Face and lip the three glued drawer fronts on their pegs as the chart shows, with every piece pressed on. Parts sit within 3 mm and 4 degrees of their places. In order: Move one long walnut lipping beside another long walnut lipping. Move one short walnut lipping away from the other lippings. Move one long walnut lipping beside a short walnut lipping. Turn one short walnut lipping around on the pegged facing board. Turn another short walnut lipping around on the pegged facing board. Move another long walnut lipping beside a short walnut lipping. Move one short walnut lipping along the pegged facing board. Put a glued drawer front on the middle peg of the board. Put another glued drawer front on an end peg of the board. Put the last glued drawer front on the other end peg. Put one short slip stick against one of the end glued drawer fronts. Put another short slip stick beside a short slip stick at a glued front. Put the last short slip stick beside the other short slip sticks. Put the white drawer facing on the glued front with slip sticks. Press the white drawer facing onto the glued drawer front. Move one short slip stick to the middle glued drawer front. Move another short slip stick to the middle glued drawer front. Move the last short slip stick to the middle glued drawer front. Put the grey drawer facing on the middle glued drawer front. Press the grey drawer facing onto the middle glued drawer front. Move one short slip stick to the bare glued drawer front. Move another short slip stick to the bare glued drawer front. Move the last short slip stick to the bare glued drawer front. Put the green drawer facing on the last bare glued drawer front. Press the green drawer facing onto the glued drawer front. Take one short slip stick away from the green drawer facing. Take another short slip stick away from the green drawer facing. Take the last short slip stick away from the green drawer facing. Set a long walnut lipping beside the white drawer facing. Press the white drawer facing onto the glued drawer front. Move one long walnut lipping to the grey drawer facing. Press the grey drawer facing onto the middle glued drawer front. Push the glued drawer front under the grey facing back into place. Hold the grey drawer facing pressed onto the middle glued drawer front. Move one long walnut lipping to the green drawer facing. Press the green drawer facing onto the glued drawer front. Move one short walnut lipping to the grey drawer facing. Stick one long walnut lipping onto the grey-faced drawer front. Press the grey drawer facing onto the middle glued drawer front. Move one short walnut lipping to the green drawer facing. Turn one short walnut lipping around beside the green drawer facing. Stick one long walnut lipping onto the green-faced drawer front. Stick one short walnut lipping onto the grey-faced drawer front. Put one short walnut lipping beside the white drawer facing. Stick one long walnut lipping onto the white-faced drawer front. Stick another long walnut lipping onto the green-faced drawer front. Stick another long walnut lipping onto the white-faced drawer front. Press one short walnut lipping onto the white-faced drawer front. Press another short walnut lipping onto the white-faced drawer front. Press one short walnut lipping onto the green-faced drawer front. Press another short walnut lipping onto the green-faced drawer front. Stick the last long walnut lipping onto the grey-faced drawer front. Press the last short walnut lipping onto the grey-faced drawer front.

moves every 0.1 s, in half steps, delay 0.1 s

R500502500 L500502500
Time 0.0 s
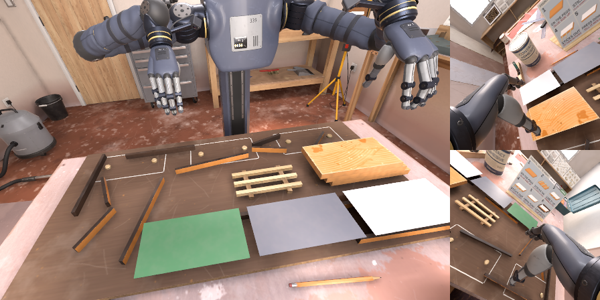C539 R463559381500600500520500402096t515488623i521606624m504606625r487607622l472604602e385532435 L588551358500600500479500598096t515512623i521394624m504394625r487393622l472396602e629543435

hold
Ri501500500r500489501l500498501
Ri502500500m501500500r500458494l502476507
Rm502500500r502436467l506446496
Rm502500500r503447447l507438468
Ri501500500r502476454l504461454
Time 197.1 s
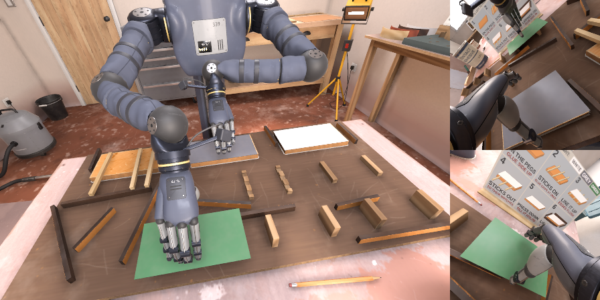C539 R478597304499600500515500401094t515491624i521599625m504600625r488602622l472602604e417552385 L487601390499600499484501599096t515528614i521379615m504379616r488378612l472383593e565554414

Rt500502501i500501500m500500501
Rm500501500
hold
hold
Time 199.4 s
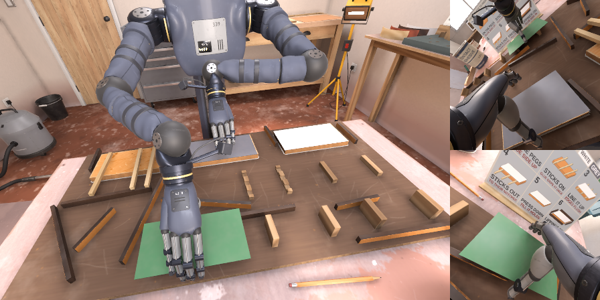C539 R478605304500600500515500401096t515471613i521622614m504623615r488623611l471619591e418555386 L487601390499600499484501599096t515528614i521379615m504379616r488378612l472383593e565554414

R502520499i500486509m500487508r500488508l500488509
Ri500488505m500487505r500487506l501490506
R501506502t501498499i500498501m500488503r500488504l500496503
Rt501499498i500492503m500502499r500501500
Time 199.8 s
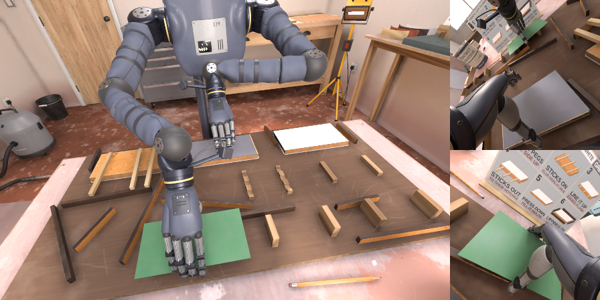C539 R478608304500600500515500401096t515475617i521611622m504605625r488608620l472603603e419556387 L487601390499600499484501599096t515528614i521379615m504379616r488378612l472383593e565554414

Rt500505501i500492503m500505498r500503499
R500504500t498511504i500491503m500504499r500500501
Ri500492503r500499500
Rt499511504i500490504m500496501l501498501
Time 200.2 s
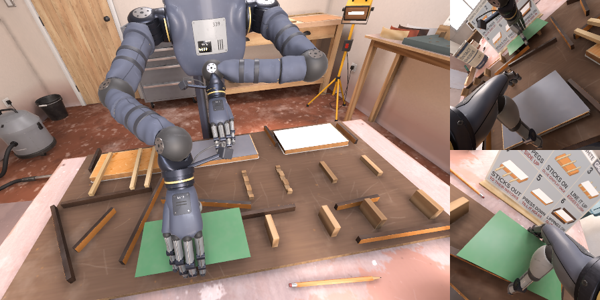C539 R478608304500600500515500401096t515477617i521612621m504609623r488610620l472603603e419557387 L487601390499600499484501599096t515528614i521379615m504379616r488378612l472383593e565554414

Rt499508503i500488505r500498501
Rr500498501
hold
Rr500496501
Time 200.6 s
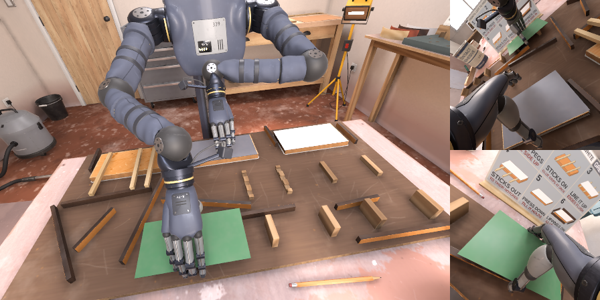C539 R478608304500600499515499401096t515479618i521614621m504607624r488610620l472601604e418556387 L487601390499600499484501599096t515528614i521379615m504379616r488378612l472383593e565554414

R500508500501500502500
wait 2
R501504502
R501500502
R500496500
R500492500t497507502i499487505r501498501
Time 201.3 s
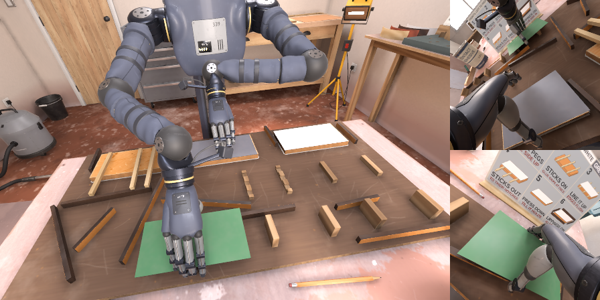C539 R478607304500600500515500401096t516479618i521613621m504607624r488610620l472601604e418556387 L487601390499600499484501599096t515528614i521379615m504379616r488378612l472383593e565554414

R502488499
R502488499
R502492499
Rr500496501
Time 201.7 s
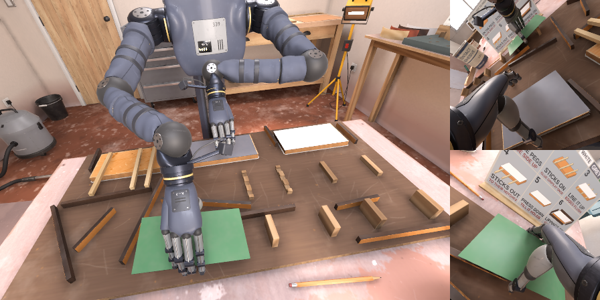C539 R478605304500600500515500401096t515479618i521612621m504607624r488610620l472601604e418555386 L487601390499600499484501599096t515528614i521379615m504379616r488378612l472383593e565554414

R500500500
hold
hold
hold
R500508500
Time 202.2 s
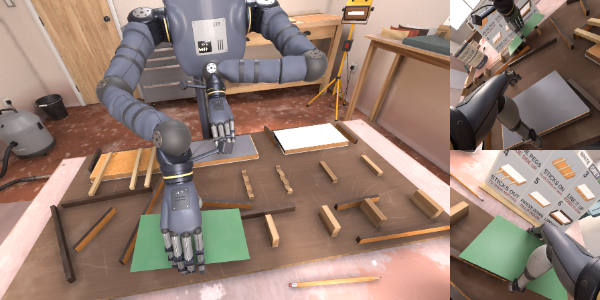C539 R478604304500600500515500401096t515479618i521612622m504608624r488610620l472601604e418555386 L487601390499600499484501599096t515528614i521379615m504379616r488378612l472383593e565554414

R500516500
R500520500
R500518500
hold
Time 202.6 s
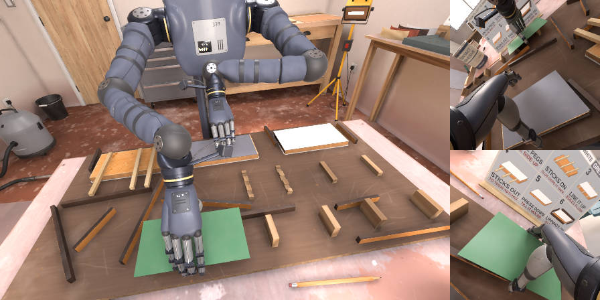C539 R478607304500600500515500401096t515479618i521612622m504608624r488610620l472601604e418556387 L487601390499600499484501599096t515528614i521379615m504379616r488378612l472383593e565554414

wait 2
Rt498506502i500492503r500498501
Rt498502501i500498501m500499500r500499500
Rt500499500i500501500m500501500r500501500l500501499
Rt500498499i500503498m500502499r500502499l500502498
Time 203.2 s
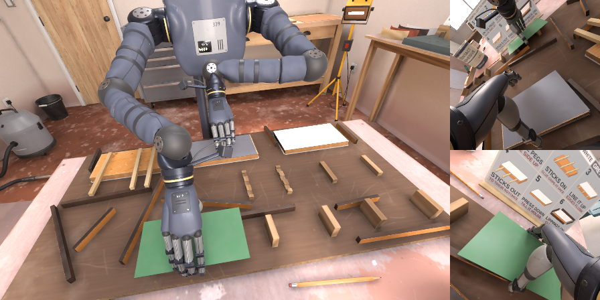C539 R478607304500600499515499401096t514478618i521613621m504608624r488610620l472601604e418556387 L487601390499600499484501599096t515528614i521379615m504379616r488378612l472383593e565554414

Rt503497498i500505497m500504498r500504498l500504498
Rt501496497m500505497r500505497l500505497
Rt500495496i500508493m500508495r500507495l500510493
Ri500509493m500507496r500506496l500506495
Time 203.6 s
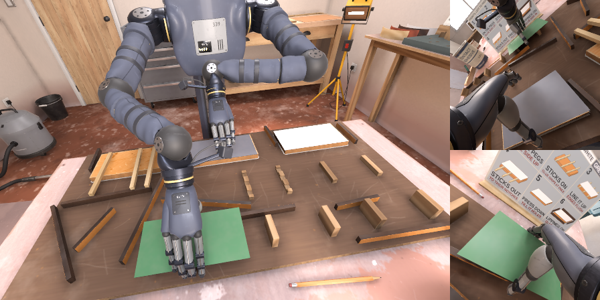C539 R478607304500600500515500401096t516474616i521615620m504612622r488614618l472606601e418557387 L487601390499600499484501599096t515528614i521379615m504379616r488378612l472383593e565554414

Rt499500499i500504494l500507495
Rt500504502i500499500
hold
Rl499504496
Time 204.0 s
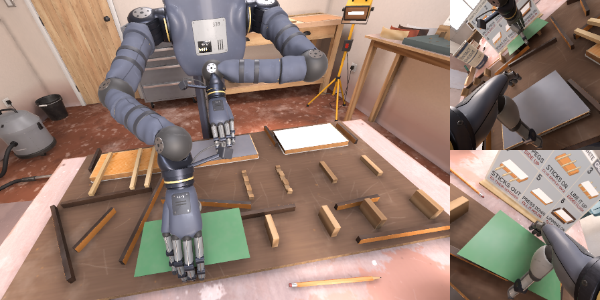C539 R478608304500600500515500401096t515472614i521621614m504618618r488619614l473612597e419557387 L487601390499600499484501599096t515528614i521379615m504379616r488378612l472383593e565554414

Ri500498501
hold
hold
R501502502t500507504i500492505m500492505r500491506l499493506
R500504504500502500500t500509506i500495504m500499501r500494504l499498502
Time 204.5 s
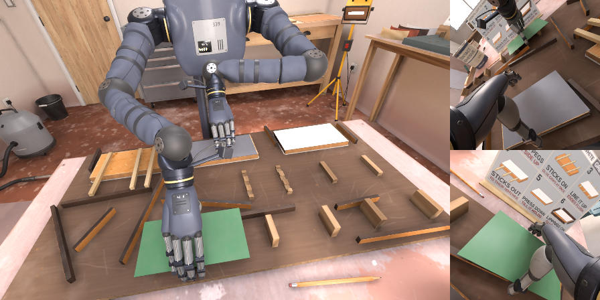C539 R478607304500600500515500401096t515475616i521618616m504618618r488619614l473613596e419557387 L487601390499600499484501599096t515528614i521379615m504379616r488378612l472383593e565554414

Rt500505502i500499500m500499500r500495503l499499501
Rt500503501i500500499m500501499r500498501l500502499
Rt500504501i500497501m500498501l500498501
R500504500t500503501i500496502r500497501
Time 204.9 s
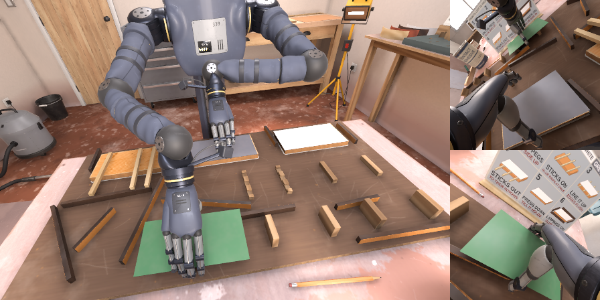C539 R478608305500600500514500401096t515480619i521615618m504616619r488614618l472610599e418557387 L487601390499600499484501599096t515528614i521379615m504379616r488378612l472383593e565554414

hold
Rt500503501i500496502m500498501
hold
Rt500504501r500499500
hold
Rt499503501
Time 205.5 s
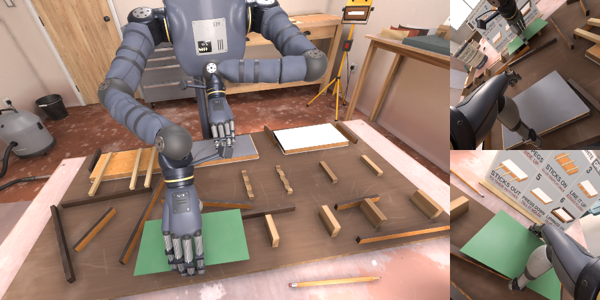C539 R478608305500600500514500401096t515481619i521615619m504612621r488613618l472607600e418557387 L487601390499600499484501599096t515528614i521379615m504379616r488378612l472383593e565554414

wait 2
R500498500
R500494500
R502490499
R502486499
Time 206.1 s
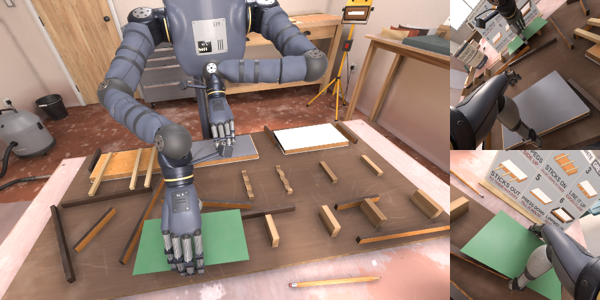C539 R478607305500600500514500401096t515482619i521615619m504612621r488613618l472607600e418557387 L487601389499600499484501599096t515528614i521379615m504379616r488378612l472383593e565554414

R500486500
R500488500
R500492500
R502496499
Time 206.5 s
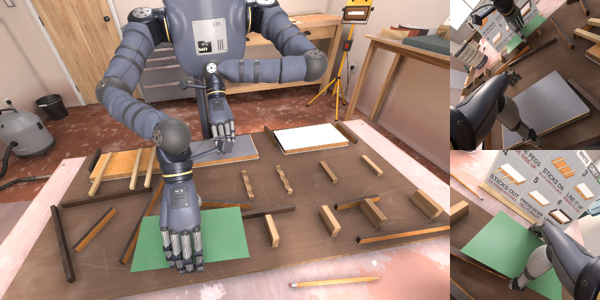C539 R478603305500600500514500401096t515482619i521615619m504612621r488613618l472607600e417555386 L487601390499600499484501599096t515528614i521379615m504379616r488378612l472383593e565554414

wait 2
R500502500
Rt499502500i500495502
R500498500
R500486500r500498501
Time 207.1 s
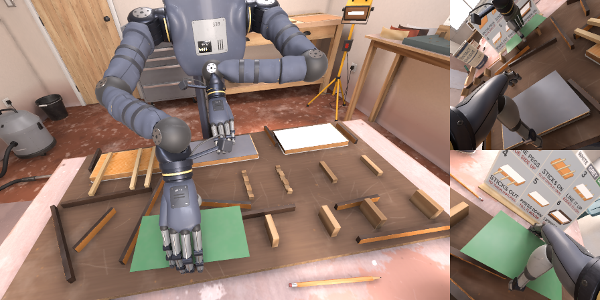C539 R478603305500600500514500401096t515481619i521614619m504612621r488613618l472607600e417555386 L487601390499600499484501599096t515528614i521379615m504379616r488378612l472383593e565554414

R500472500i500495502e492478493
R500464500
R503466501r500497501
R503480501
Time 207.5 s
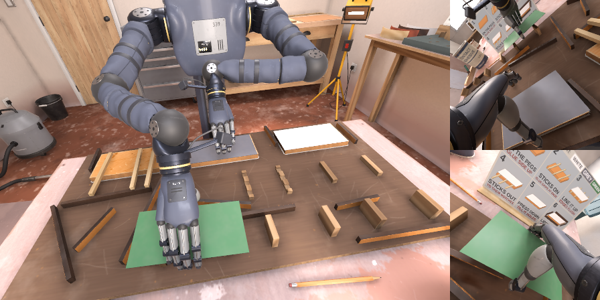C539 R478598305500600500514500401096t515481619i521614619m504612621r488613619l472607600e416552385 L487601390499600499484501599096t515528614i521379615m504379616r488378612l472383593e565554414

hold
hold
hold
B499500496
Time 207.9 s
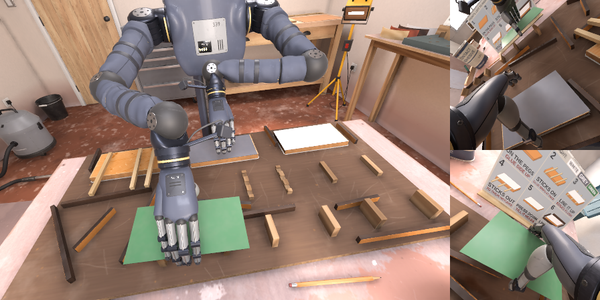C539 R478595305500600500514500401096t515481619i521614619m504612621r488612619l472607600e416551385 L487601389499600499484501599096t515528614i521379615m504379616r488378612l472383593e565554414

B495500485
B489500468
R495500503 B484501453
R491498504 L494500505 B481501442
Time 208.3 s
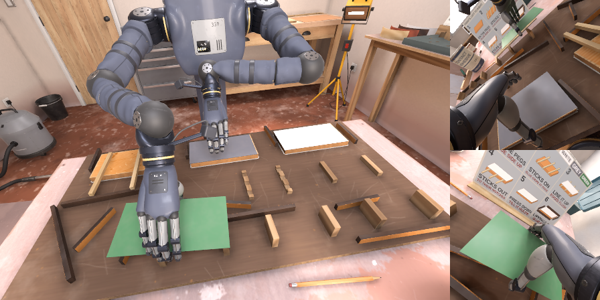C539 R461595309499600500505500400096t515481619i521614619m504612621r488612619l472607600e406551395 L478601393499600499493501600096t515528614i521379615m504379616r488378612l472383593e557554411

B478501436
R500502500 L500502500 B477501434
B478501434
B480501440
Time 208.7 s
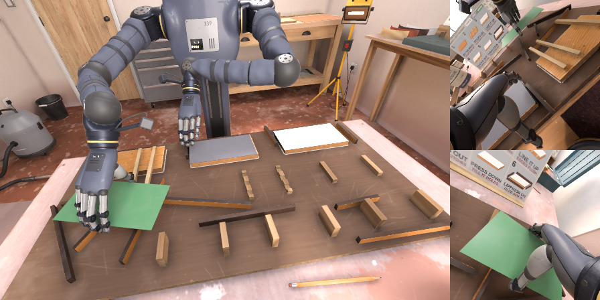C539 R427595324500600500488500401096t515481619i521614619m504612621r488612619l472607600e391551414 L459601404499600499511501599096t515528614i521379615m504379616r488378612l472383593e542554407

B483501450
R504502498 B488501463
L504502498 B494500480
B502500490
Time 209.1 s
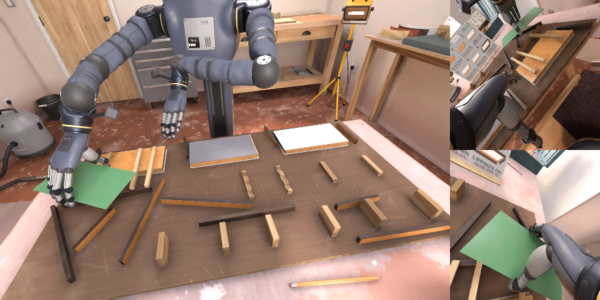C539 R404595340500600500474500403096t515481619i521614619m504612621r488612619l472607600e379551436 L446601414499600499524501597096t515528614i521379615m504379616r488378612l472383593e527554406

R506504495 L505504496 B515500485
R500504496 L500504496 B530499469
L496506495 B543498454
B552498450
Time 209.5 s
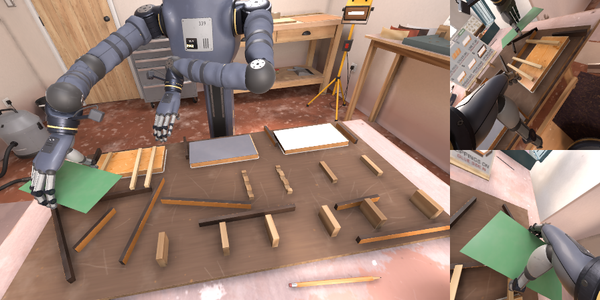C539 R391594337499600500467500406096t515481619i521614619m504612621r488612619l472607600e374551436 L438601408498600499531501595096t515528614i521379615m504379616r488378612l472383593e521554397

L495504498 B552498452
R502504499 B544498456
B530499468
R504494507 L504498507 B514499486
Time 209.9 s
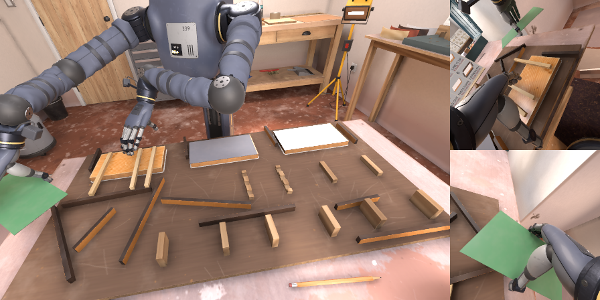C539 R362596329500600501455501411096t515481619i521614619m504612621r488612619l472607600e359551431 L418602393499600500543500590096t515528614i521379615m504379616r488378612l472383593e498554372

R509494505
hold
R505496502
hold
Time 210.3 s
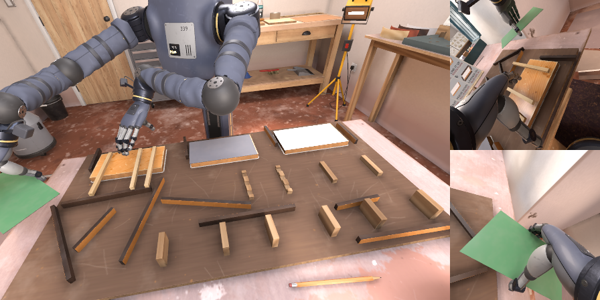C539 R360594330500600500454500411096t515481619i521614619m504612621r488612619l472607600e356551431 L417601393499600499545501589096t515528614i521379615m504379616r488378612l472383593e494554368

hold
hold
hold
hold
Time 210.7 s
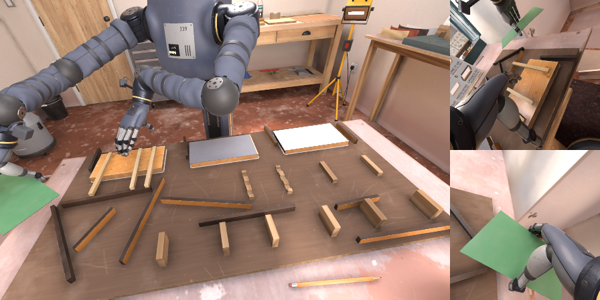C539 R360595329500600500454500411096t515481619i521614619m504612621r488612619l472607600e356551431 L417601393499600499544501590096t515528614i521379615m504379616r488378612l472383593e494554368

hold
R518502518500494500500 L519494489
R542498540500486500500 L541482475
R562498559500480500500 L563472465500502500500
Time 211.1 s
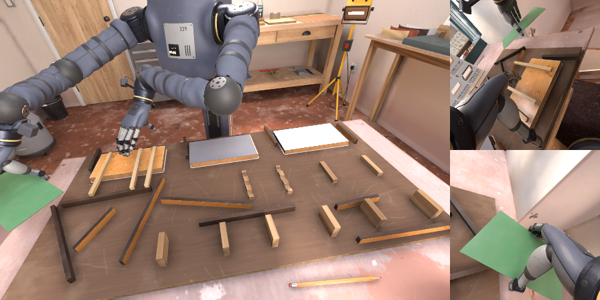C539 R363595332500600500457500410096t515481619i521614619m504612621r488612619l472607600e355552432 L419600391499600499544501590096t515528614i521379615m504379616r488378612l472383593e496553367

R574500571500474500500 L576468456e594464479
R580504577502472499500 L583468451502502499500e606458484
R581506579502472499500 L585470450e613462494
R581512579502472499500 L586472449499504498500e618464505
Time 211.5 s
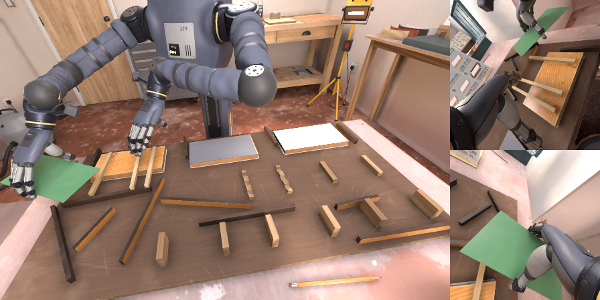C539 R379595347500600500474499403096t515481619i521614619m504612621r488612619l472607600e349556442 L436593381499600500546501589096t515528614i521379615m504379616r488378612l472383593e515547363

R582516578502472499500 L586474449e621460515
R582518576502472499500 L586478449500502500500e622460527
R580522577502472499500 L588482448502502499500e619462540
R577528576502472499500 L588484448
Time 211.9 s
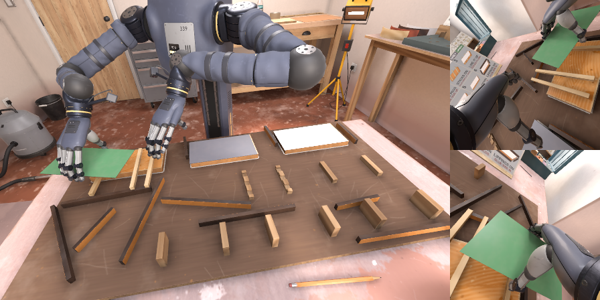C539 R398598366500600500498500400096t515481619i521614619m504612621r488612619l472607600e345560451 L458586369500600500548500588096t515528614i521379615m504379616r488378612l472383593e549537369

R574530571502474499500e499514516 L587486446500502500500
R561528557502480499500e501510511 L586490449
R544522541500486500500 L583492451499502498500
R521514521500492500500 L567496459
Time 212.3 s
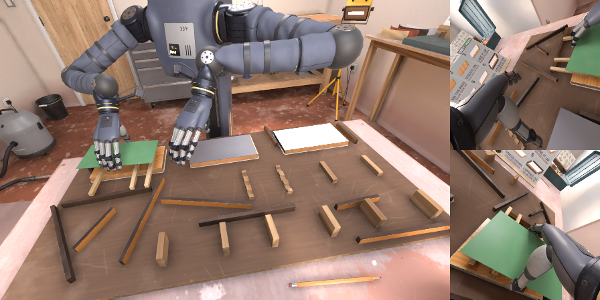C539 R412603379499600500513500401096t515481619i521614619m504612621r488612619l472607600e345564454 L477583358500600500549500587096t515528614i521379615m504379616r488378612l472383593e570532383

R505506506 L548498470500502500500
L525500483
R500504500502500499500t500503501i499495502 L508502494
R500502500 L502502499
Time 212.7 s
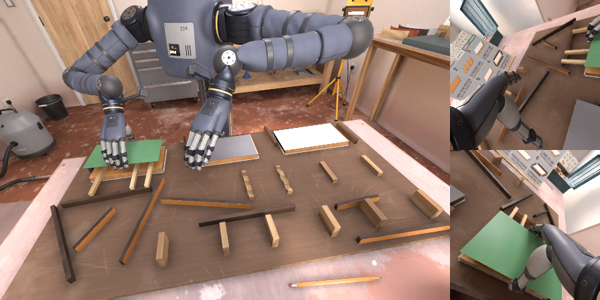C539 R413604380500600500515500401096t515481619i521614619m504612621r488612619l472607600e345564454 L483583353500600500550500586096t515528614i521379615m504379616r488378612l472383593e576530389

hold
hold
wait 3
L499502503
hold
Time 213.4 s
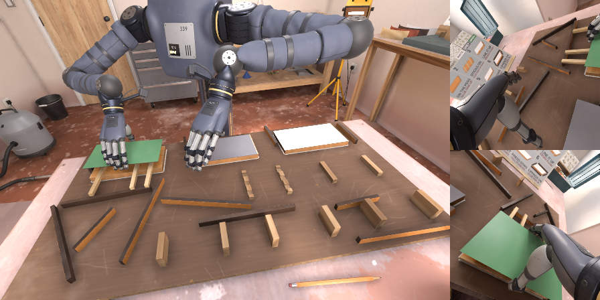C539 R413604380500600500515500401096t515481619i520614619m504612621r488612619l472607600e345564454 L483583353500600500550500586096t515528614i521379615m504379616r488378612l472383593e576530389

hold
hold
R500512500498498496500t499502501i501497501r501498501
R501522502497496495500
R499524503498496496500
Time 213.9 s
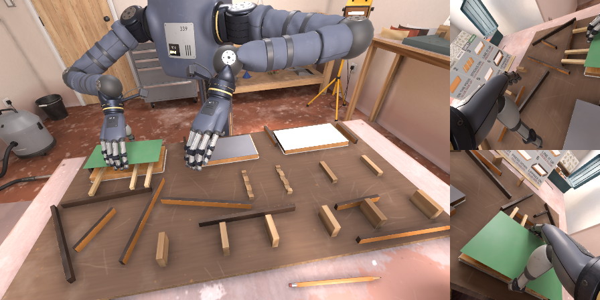C539 R413605379501600500515500401096t515481619i520614619m504612621r488612619l472607600e345564454 L483583354500600500550500586096t515528614i521379615m504379616r488378612l472383593e576530389

R499522503498496496500r500498501
R500518500
R500514500
R500508500r500497501
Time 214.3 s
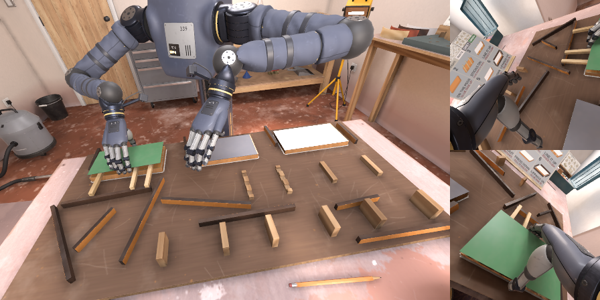C539 R413609380504600499518498402096t515481619i521614619m504612621r488612619l472607600e345566457 L483583354500600500550500586096t515528614i521379615m504379616r488378612l472383593e576530389

Rt499501501
R500504500
hold
Rt500503501r500498501
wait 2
Lt500499501i500502501r500502501
Lt500494504i501506505m501504503r499519504l500506505
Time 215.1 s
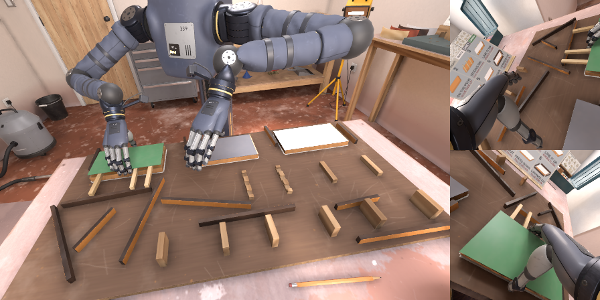C539 R413610380504600499518498402096t515480619i521614619m504612621r488612619l472607600e345567457 L483583354500600500550500586096t515528614i521379615m504379616r488378612l472383593e576530389

Lt500489507i502510507m502510507r500563495l502536514
Lt500486508i502513508m502513509r502576469l506569498
Lt499489506i502511506m501511507r503558452l507569466
Lt501494503i501506503r502522461l504541454
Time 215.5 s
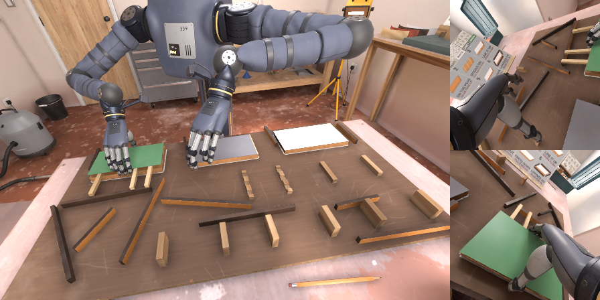C539 R413610380504600499518498402096t515480619i521614619m504612621r488612619l472607600e345567457 L483583354500600500550500586096t515518620i523388621m506387622r488436608l474420607e576530389

Lt500498501m500503501r501504484l502511470
Lr500501497
Rt500502500i500498501 L496504500t500496501i500504501m500505500r500501496l501500496
Rt500501500i500499500r500499500 L474504497500508500500t500488502i500512501m500512500
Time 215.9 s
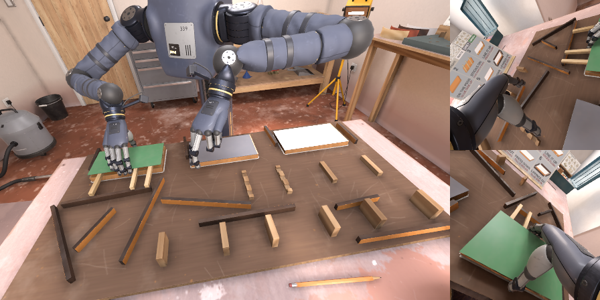C539 R413610380504600499518498402096t515480619i521614619m504612621r488612619l472607600e345567457 L483583354500600500550500586096t515513623i524396625m506393625r490459570l478462563e576530389

Rt500499499i500501499m500501499r500501500l500501499 L451504495500516500500t500487501m500512500
R499504498501502502500t500497498i500502498m500503498r500502499l500502498 L432504493500520500500t500487501m500512500
R499506498502504504500t498496498i500504497m500504497r500504498l500504497 L420506492500522500500i500506499m500512500
R499506498500504504500t501496498m500504497r500504497l500504497 L417506494500524500500i500509499m500512500e433504448
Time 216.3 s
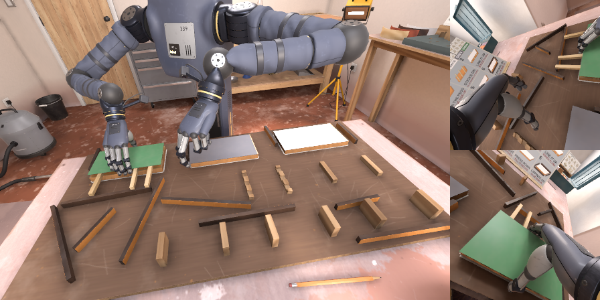C539 R413610380503600499517499401096t515479618i521615618m504613621r488613619l472608599e345567457 L474583353500600500558500581078t515500625i523408626m506406625r490460566l479461560e569532383

R501504497500504504500t499497498i500502499m500503498r500506495l500505497 L419508493500524500500t500499498i500509500m500512500e433500453
R500502500t501498499i500500501m500502499l500505497 L419510493498524501500t500493499i500511500m500512500
Ri500500501m500502500l500504497 L420512495500524500500t500491500i500512500m500512500
Rt500501500 L421514494501524502500t500490500i500512500m500512500
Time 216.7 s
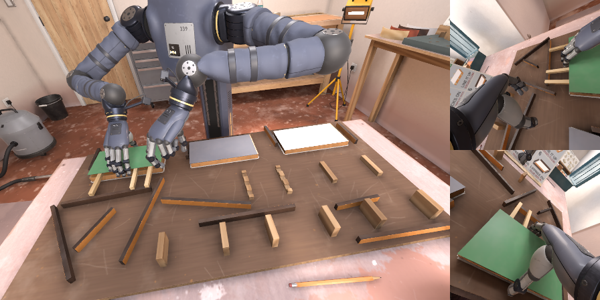C539 R413611380500600500514500401096t515475616i521618616m504617618r488619614l471614595e346567456 L456585351501600500572500569059t515494625i523418626m506421625r490460566l479461560e554534372

Rt500501500 L420516492499524503500t500489500i500511500m500505500
Rr500499501 L420516492498524501500t500490500i500506500m500505500
L421518494500524500500t500489500i500504500
L421520494500524500500t500499499i500503499e429504481
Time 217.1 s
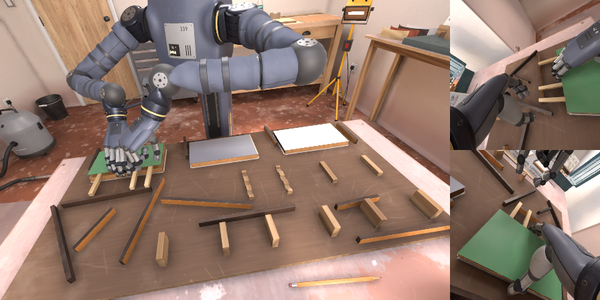C539 R412611380500600500514500401096t515475616i521618617m504619618r488620613l471616593e346567456 L438588349501600500584500555035t515481625i523432626m506431626r490460566l479461560e539536366

L421522494499524503500t500497499i500503499m500503499r500500498l500499498e430500485
L421522494499522503500i500501500m500501500r501500500l500499500e430506489
L423524493498522501500t500494499i500501500m500502499r500500499l500500499
L423526493500524500500t500495500r500499498l500500498
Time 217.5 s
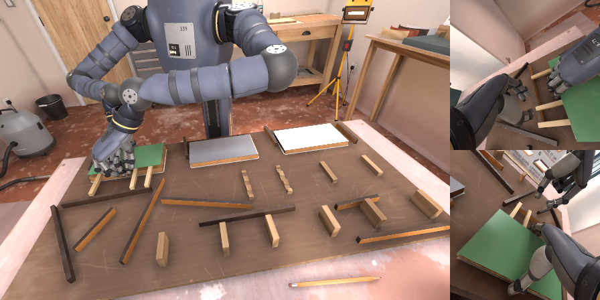C539 R412611380500600500514500401096t515475616i521618617m504619618r488619614l471616593e346567456 L421592348500600500592500539027t515477624i523435625m506435625r490460565l479461559e523538362

L423528493500522500500r500500497
L423530493499522503500t500502500i500499500m500499500r500500501l500500501
L428530493499522503500t500501501m500498501
L446534495498516501500
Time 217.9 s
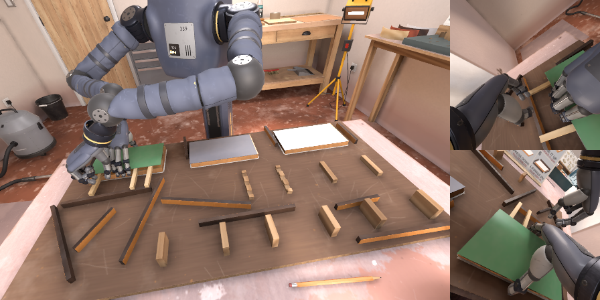C539 R412611380500600500514500401096t515475616i521618617m504619618r488619614l471616593e346567456 L404598346501600500598499522022t515472624i523436625m506435624r490460563l478461557e506542363

L468538498498510501500i500499500
L486528498t500499500
hold
L500502500
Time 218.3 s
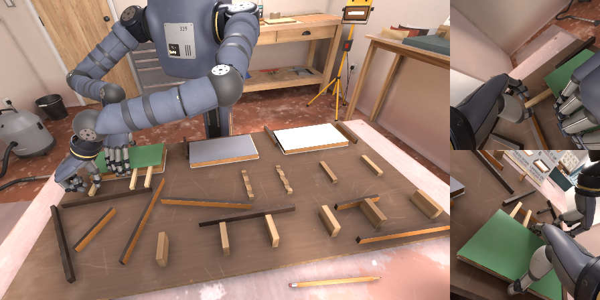C539 R412611380500600500514500401096t515475616i521618617m504619618r488619614l471616593e346567456 L395605345500600500599500513024t515473625i523434625m506434625r490460566l478461559e496546365

L500502500500500500500
hold
hold
Rt500502501i500495503m500495503r500495503l500496504 L500506500
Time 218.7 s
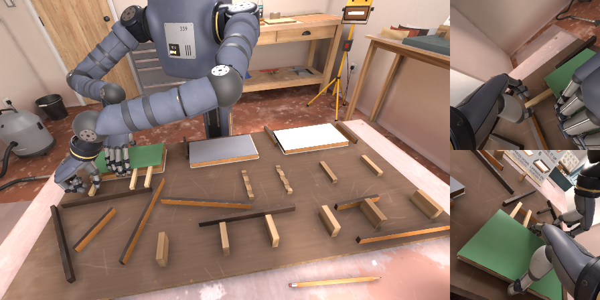C539 R412611380500600500514500401096t515475616i521618617m504619618r488619614l471616593e346567456 L395605345500600500599500513024t515473624i523434625m506434625r490460566l478461559e496546365

Rt500511507i500489507m500489507r500489507l500490508 L500510500
Rt500505503i500498501m500499500r500494504l500494505 L502514499
Ri500499499m500501498r500497502 L502514499
Ri500499499m500504497 L502514499
